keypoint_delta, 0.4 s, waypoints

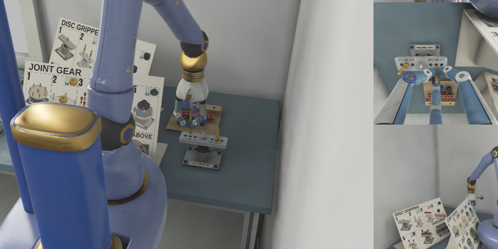R 29 728 1077, 0 100 0, -74 0 67, 2, tips 0 -8 146, 9 5 146, -7 5 146. Base. Camera 860, 1 56 83, 100 -2 0

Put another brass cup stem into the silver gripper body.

R500509500497500504504500498t500511494i484490489m515494491 B500500500
